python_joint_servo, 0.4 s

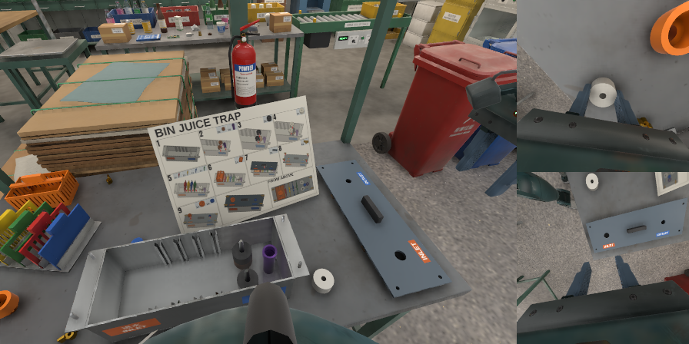R joints 101 72 -82 115 -79 105 -60, 382 -328 316, 0 0 -100, 97 26 0, 44. L joints 77 115 -123 122 -112 50 -107, 153 485 24, -1 0 -100, 87 -50 -1, 42. Torso joints 491. Base. Camera 111 3 572, 72 2 -69, 3 -100 0
right.servo_j([1.763, 1.252, -1.426, 2.005, -1.380, 1.840, -1.047])
right.gripper.move(0.044)
left.servo_j([1.336, 2.014, -2.140, 2.127, -1.955, 0.876, -1.871])
left.gripper.move(0.042)
torso.move(0.491)
base.move(0.000, 0.000, 0.000)

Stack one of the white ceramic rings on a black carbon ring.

right.servo_j([1.764, 1.250, -1.425, 2.003, -1.378, 1.842, -1.047])
left.servo_j([1.335, 2.133, -1.921, 2.275, -1.845, 1.084, -1.938])
left.gripper.move(0.032)
torso.move(0.490)
